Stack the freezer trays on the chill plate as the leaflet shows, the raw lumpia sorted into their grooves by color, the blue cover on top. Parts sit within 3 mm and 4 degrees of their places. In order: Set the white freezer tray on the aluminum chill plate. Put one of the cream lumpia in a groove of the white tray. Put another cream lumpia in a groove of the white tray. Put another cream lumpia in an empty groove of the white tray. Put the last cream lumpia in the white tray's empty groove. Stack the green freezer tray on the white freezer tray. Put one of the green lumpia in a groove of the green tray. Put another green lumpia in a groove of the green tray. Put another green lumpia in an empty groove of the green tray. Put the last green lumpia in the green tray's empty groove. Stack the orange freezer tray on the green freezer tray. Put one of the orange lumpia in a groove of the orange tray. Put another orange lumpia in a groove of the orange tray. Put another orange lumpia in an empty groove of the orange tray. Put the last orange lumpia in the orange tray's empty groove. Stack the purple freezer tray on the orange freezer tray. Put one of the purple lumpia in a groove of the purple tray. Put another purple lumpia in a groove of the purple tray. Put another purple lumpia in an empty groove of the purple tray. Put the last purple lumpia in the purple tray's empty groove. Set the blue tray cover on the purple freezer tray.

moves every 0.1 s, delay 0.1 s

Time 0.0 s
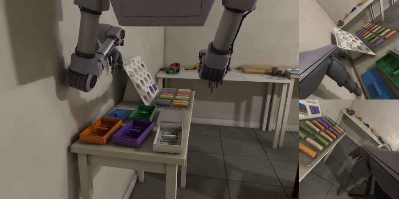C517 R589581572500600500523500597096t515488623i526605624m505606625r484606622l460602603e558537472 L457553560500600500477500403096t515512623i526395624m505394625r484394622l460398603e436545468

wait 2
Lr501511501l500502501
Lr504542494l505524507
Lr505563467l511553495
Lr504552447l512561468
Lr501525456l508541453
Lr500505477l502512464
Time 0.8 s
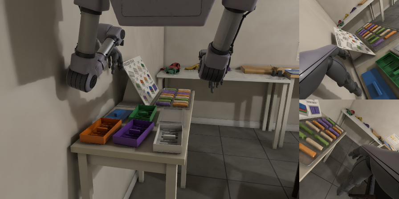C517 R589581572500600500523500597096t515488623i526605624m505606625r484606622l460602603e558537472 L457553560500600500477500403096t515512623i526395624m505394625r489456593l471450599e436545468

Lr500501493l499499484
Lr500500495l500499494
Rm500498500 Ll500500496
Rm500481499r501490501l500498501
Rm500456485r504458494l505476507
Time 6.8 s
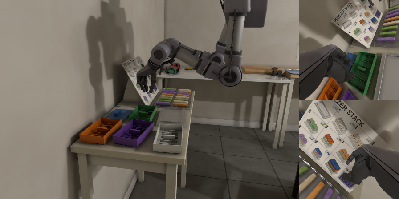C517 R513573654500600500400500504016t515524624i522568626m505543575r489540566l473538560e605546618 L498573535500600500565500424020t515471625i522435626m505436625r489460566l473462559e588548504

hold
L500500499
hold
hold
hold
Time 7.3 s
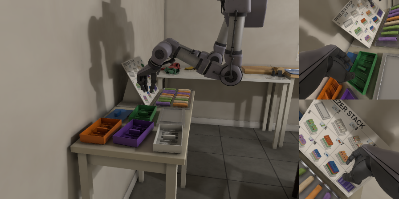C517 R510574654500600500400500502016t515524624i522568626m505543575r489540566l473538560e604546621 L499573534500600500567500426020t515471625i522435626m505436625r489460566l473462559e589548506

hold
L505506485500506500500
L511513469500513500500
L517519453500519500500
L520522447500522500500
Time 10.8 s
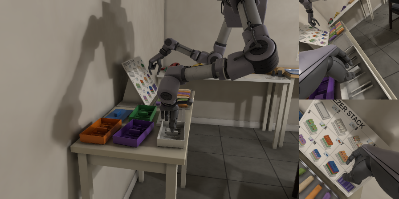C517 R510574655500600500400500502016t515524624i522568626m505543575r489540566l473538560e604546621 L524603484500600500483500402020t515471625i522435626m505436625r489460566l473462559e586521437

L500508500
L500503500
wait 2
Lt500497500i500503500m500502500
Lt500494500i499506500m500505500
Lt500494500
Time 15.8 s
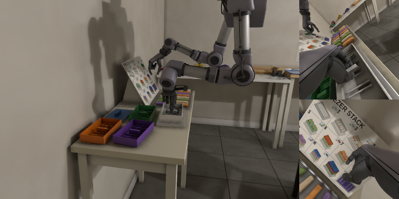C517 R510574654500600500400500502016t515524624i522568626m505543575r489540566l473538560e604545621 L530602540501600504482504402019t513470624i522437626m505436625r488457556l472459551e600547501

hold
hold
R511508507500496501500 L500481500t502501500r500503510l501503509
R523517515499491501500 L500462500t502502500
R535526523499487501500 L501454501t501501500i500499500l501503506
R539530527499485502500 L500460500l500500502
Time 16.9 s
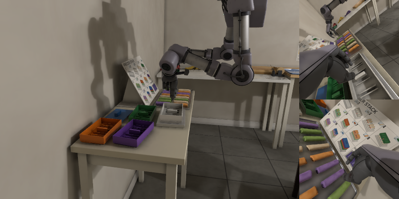C517 R536593671496600498405496468016t515524624i522568626m505543575r489540566l473538560e631537647 L530583540501600504482504402022t515472624i522435626m505435625r489460566l473462559e600547503

R505504503
hold
R500500500
L500500500
B495500506
B487500518
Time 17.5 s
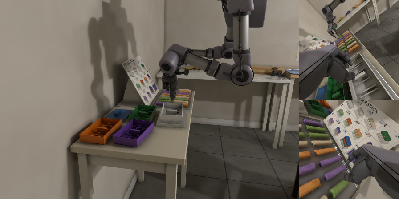C517 R538595672496600497406495465016t515524624i522568626m505543575r489540566l473538560e634535650 L530583540501600504482504402022t515472624i522435626m505435625r489460566l473462559e600547503

B476499531
B467498543
B458497555
B452497564
B448496570
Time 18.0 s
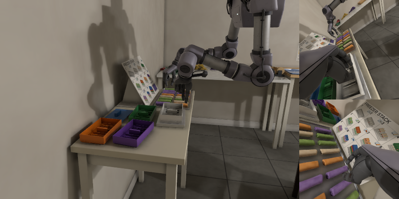C517 R536595657496600497412495452016t515524624i522568626m505543575r489540566l473538560e634535648 L547583524500600504496504400022t515472624i522435626m505435625r489460566l473462559e618547499

B443495576
B441494579
B441494579
B441495579
B445496573
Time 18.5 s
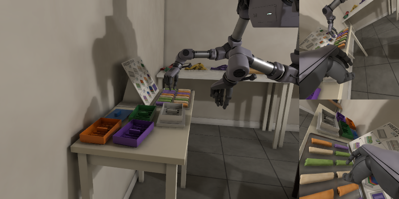C517 R539595627498600496429495430016t515524624i522568626m505543575r489540566l473538560e635535646 L587583503499600504524505403022t515472624i522435626m505435625r489460566l473462559e661547497

B450496567
B456496559
B463497550
B471498540
B480499527
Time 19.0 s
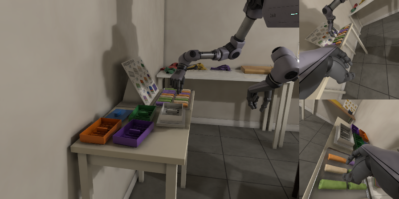C517 R548595605499600495446495416016t515524624i522568626m505543575r489540566l473538560e637535644 L621583494498600504545505411022t515472624i522435626m505435625r489460566l473462559e697547506

B490500513
hold
hold
hold
hold
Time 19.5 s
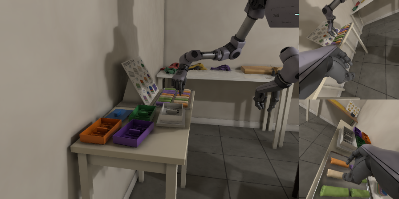C517 R549595601499600495449495414016t515524624i522568626m505543575r489540566l473538560e638535644 L626583493498600504548504412022t515472624i522435626m505435625r489460566l473462559e704547509

hold
hold
R500508500
R501516501
R502519501
R501516501
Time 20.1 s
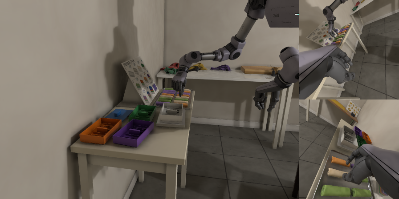C517 R549598602499600495449495414016t515524624i522568626m505543575r489540566l473538560e638536642 L626583493498600504548504412022t515472624i522435626m505435625r489460566l473462559e704547509

R500510500
hold
hold
hold
hold
R500506501
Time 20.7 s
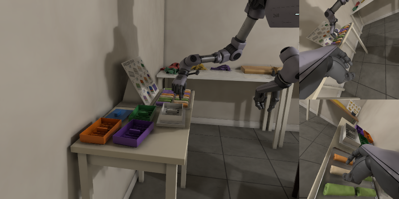C517 R550602602499600495449495414016t515524624i522568626m505543575r489540566l473538560e638537640 L626583493498600504548504412022t515472624i522435626m505435625r489460566l473462559e704547509

R499513502500499500500
R499515501
R500513500
R501508499
hold
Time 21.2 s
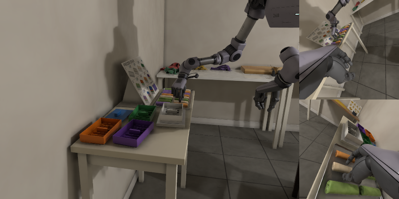C517 R550608602499600495450495414016t515524624i522568626m505543575r489540566l473538560e637538638 L626583493498600504548504412022t515472624i522435626m505435625r489460566l473462559e704547509

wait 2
Rt500502500i500498500
Rt500506500i500495500
hold
Rt500505500i500495500
Rt500504500i500495500
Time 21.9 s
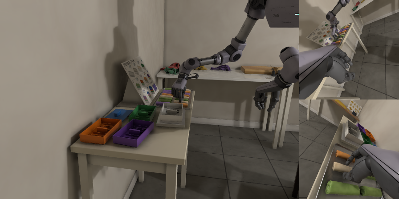C517 R549608602499600495450495414010t515529625i522564626m505543575r489540566l473538560e637538637 L626583493498600504548504412022t515472624i522435626m505435625r489460566l473462559e704547509

Rt499500500i500498500
Rt500504498i500495498m500500499r500500499l500500499
Rt501507497i500493497m500500497r500500497l500500497
R500498500t501508498
R498484496502500499500t501508498i499493498m500500497r500500497
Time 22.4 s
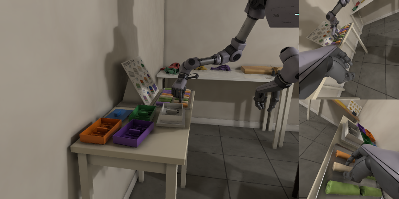C517 R550608602499600495450495414007t515530624i522561625m505543574r489540565l473538559e637538637 L626583493498600504548504412022t515472624i522435626m505435625r489460566l473462559e704547509

R495470488504499499500m500500497r500500497l500500498
R487469467507499499500t501507499m500500497l500500498
R481476447509499499500m500500497r500500497l500500498
R477481434511499498500m500500497r500500497l500500498
R477482435511498498500
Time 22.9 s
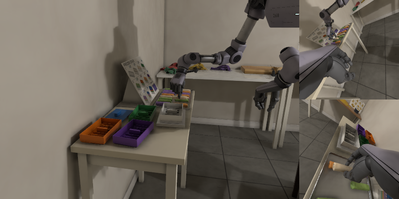C517 R545597591500600504451503413005t515532624i522561625m505543569r489540561l473538556e633542626 L626583493498600504548504412022t515472624i522435626m505435625r489460566l473462559e704547509

R476482435511498498500m500500497r500501498l500501498
R478485439511499498500
R483498452509499499500
R489512467506499500500
R496514486503499500500m500501499r500501499l500501499
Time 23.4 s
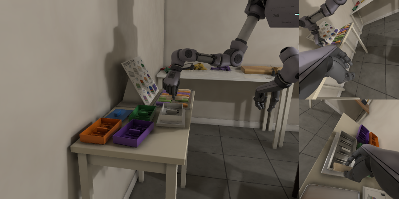C517 R533590561503598522453521414005t515532624i522561625m505544565r488541558l473538553e619540588 L626583493498600504548504412022t515472624i522435626m505435625r489460566l473462559e704547509

hold
hold
hold
hold
hold
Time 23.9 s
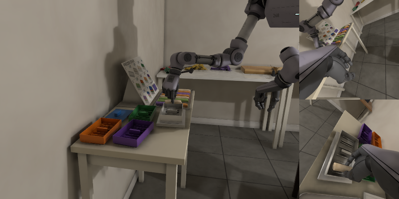C517 R532594557503597524454523414005t515532624i522560625m505545564r488542557l472539552e617538584 L626583493498600504548504412022t515472624i522435626m505435625r489460566l473462559e704547509

R500509500
R500518499
R501520500
R500515500
R500508500
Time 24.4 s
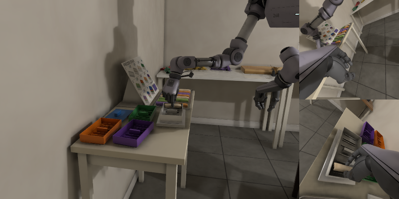C517 R532600557503597524454523414005t515532624i522560625m505545564r488542557l472539552e617538584 L626583493498600504548504412022t515472624i522435626m505435625r489460566l473462559e704547509

hold
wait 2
Rt501503499i500497499
Rt500499500i500499500
Ri500501500
hold
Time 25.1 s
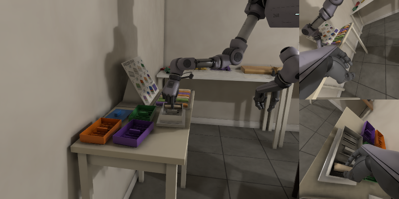C517 R532601557503597524454523414006t515531624i522560625m505545564r488542557l472539552e617538584 L626583493498600504548504412022t515472624i522435626m505435625r489460566l473462559e704547509

Rt500500499i500502500
R500501500t500499500i500502500
Rt500498500i500503500
Ri500504500
R500491500499500500500t500498500m500500502r500499501l500500501
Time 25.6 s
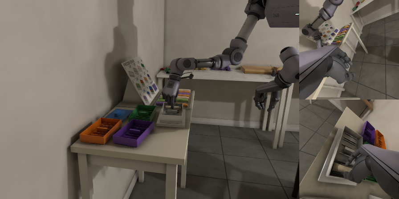C517 R532601557503597524454523414009t514529624i522562625m505545564r488542557l472539552e617538584 L626583493498600504548504412022t515472624i522435626m505435625r489460566l473462559e704547509

R500473499498500500500i500501500m500499504r500499504l500499503
R503467511497500500500m500499506r500499505l500499504
R510478535494501501500t501500500m500500506r500499506l500499504
R517493556493502501500m500500505r500499505l500499504
R521503565493501500500m500500504
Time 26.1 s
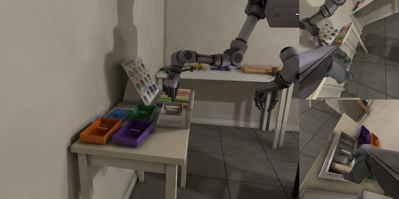C517 R534591562502598519453518414012t514527624i522565625m505544570r489541562l473538556e620541590 L626583493498600504548504412022t515472624i522435626m505435625r489460566l473462559e704547508

R521508565493501500500i500501500r500500502
R520510566493501501500i500501501l500500501
R521511566492501501500r500500501
R520510564492501501500
R520510564493501501500
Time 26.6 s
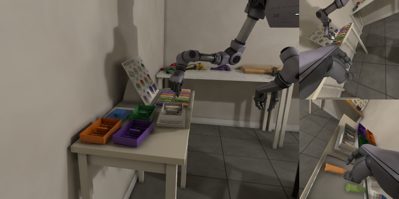C517 R545595595500600507451506413012t515527624i522566626m505543574r489540566l473538559e633541630 L626583493498600504548505412022t515472624i522435626m505435625r489460566l473462559e704547508

R520510565493502501500
R518511558494502500500
R513515544495501500500
R507514525
R503508510
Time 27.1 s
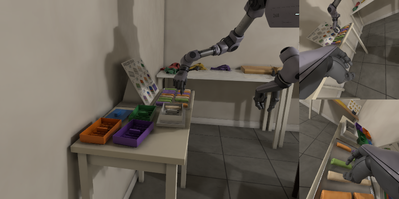C517 R554600624499600496449496414012t515527624i522566626m505543574r489540566l473538559e639524659 L626583493498600504548505412022t515472624i522435626m505435625r489460566l473462559e704547508

hold
hold
hold
hold
R500506499t500499500i500501500
R500513500t500497500i500502500
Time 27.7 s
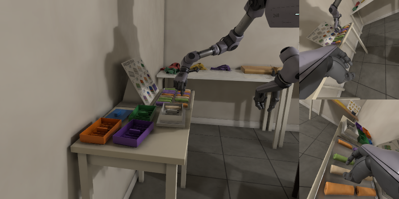C517 R555603626499600495450495414012t515527624i522566626m505543574r489540566l473538559e639523660 L626583493498600504548504412022t515472624i522435626m505435625r489460566l473462559e704547509

R500515500
R500513500
R500508500
hold
hold
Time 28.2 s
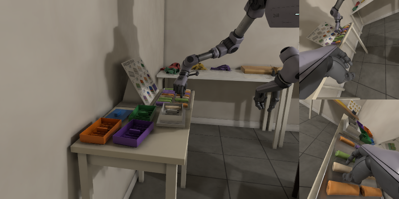C517 R555609626499600495450495414016t515525624i522568626m505544574r489540566l473538559e638527656 L626583493498600504548504412022t515472624i522435626m505435625r489460566l473462559e704547509

hold
Rt500502500i500497500
Rt500505500i499493500
Rt500505500
Rt500505500i499493499
Rt500499500i500497499
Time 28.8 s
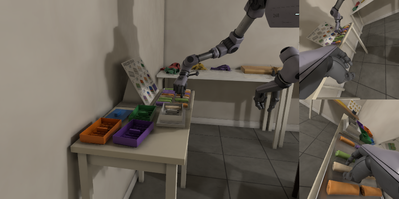C517 R555608626499600495450495414010t515528624i522562626m505544574r489540566l473538559e638527656 L626583493498600504548504412022t515472624i522435626m505435625r489460566l473462559e704547509

Rt500504499i499494498r500500499
R500497500t501507498i500492497m500500497r500500497l500500497
R500484500499499500500t501508498
R498470496t501508498m500500497r500500497
R492468478m500500497r500500497l500500498
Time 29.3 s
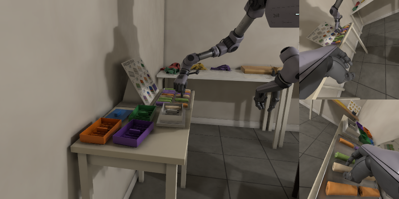C517 R555604626499600495450495413008t515529624i522559625m505544571r489540563l473538557e639525658 L626583493498600504548504412022t515472624i522435626m505435625r489460566l473462559e704547509

R487475456499499500500m500500497l500500498
R483485442498499500500m500500497r500500497l500500498
R482491441
R481492440499500500500m500500497r500501498l500501498
R482492439499499501500
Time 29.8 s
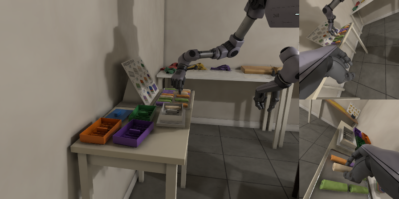C517 R548594602499600493451494413007t515530624i522559625m505544567r489540559l473538554e636532647 L626583493498600504548504412022t515472624i522435626m505435625r489460566l473462559e704547509

R482493440499499501500
R482493440499499500500m500501499r500501499l500501499
R481493440499499500500
R481492439
R482493440499499500500
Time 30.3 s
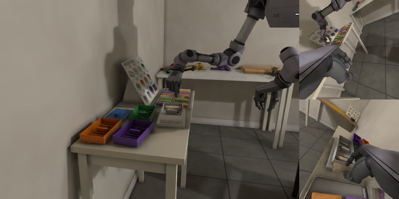C517 R537591571499600491453491412007t515530624i522559625m505544565r488542558l472539552e627542616 L626583493498600504548504412022t515472624i522435626m505435625r489460566l473462559e704547509

R483496443
R488507458499500501500
R493517475
R498516491
hold
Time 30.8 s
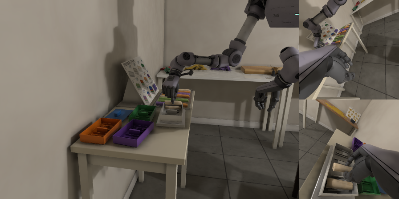C517 R531594549499599489453490412007t515530624i522559625m505545565r488542558l472539552e619540593 L626583493498600504548504412022t515472624i522435626m505435625r489460566l473462559e704547509

hold
hold
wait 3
R499500500
hold
hold
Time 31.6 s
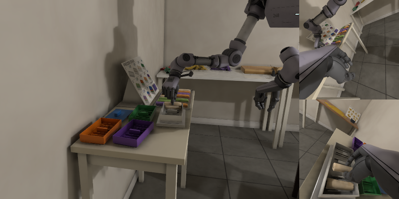C517 R531594549498599489453490412007t515530624i522559625m505545565r488542558l472539552e619540593 L626583493498600504548504412022t515472624i522435626m505435625r489460566l473462559e704547509

hold
R500509499500499500500
R500517499
R500519499
R499514499
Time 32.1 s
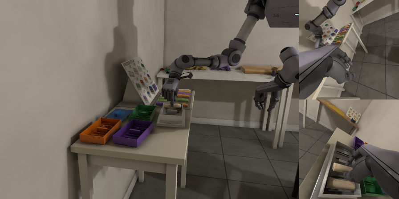C517 R530598549499599489454490412007t515530624i522559625m505545565r488542558l472539552e618540592 L626583493498600504548504412022t515472624i522435626m505435625r489460566l473462559e704547509

R500508499
R500503500
hold
hold
Rt501505499i500496499
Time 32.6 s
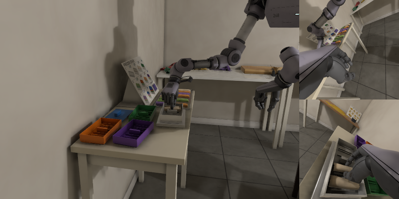C517 R530602549498599489454490412007t515530624i522559625m505545565r488542558l472539552e617539592 L626583493498600504548504412022t515472624i522435626m505435625r489460566l473462559e704547509

Rt500502500i500499500
Rt500499500i500501500
hold
Rt500499500i500501500
Rt500499500i500501500
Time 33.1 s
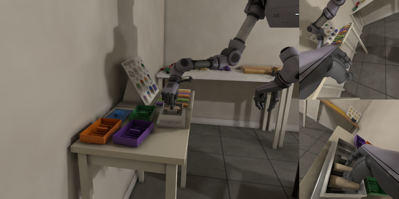C517 R530602549498599489454490412009t514529624i522560625m505545565r488542558l472539552e617539592 L626583493498600504548504412022t515472624i522435626m505435625r489460566l473462559e704547509

Ri500502500
Ri500503500m500499504r500499504l500499503
R500497500i500503500m500500506r500499505l500499505
R500483500i500503500m500500506r500498506l500498505
R500470504t501500500m500500505r500499504l500499504
R499471523501501500500m500499504r500499503
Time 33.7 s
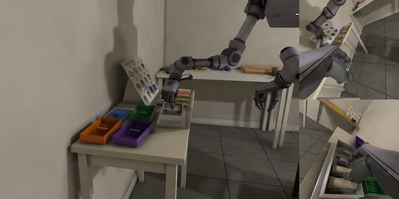C517 R530597549498599489454490412011t514528624i522565625m505544571r489540563l473538557e618539592 L626583493498600504548504412022t515472624i522435626m505435625r489460566l473462559e704547509

R499482545r500500502l500500502
R499496560501501499500
R499504564501501499500
R498508563
R499508562501501500500
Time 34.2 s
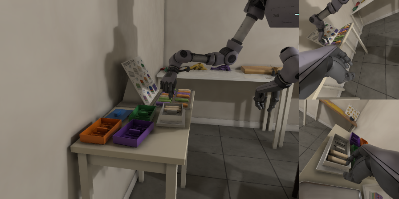C517 R530592574499600491452492413011t515528624i522565625m505543574r489540566l473538559e619540610 L626583493498600504548505412022t515472624i522435626m505435625r489460566l473462559e704547508

R499508564
R499508563501501500500
R499508563501501500500
R499508564501501500500
R499508564501501500500
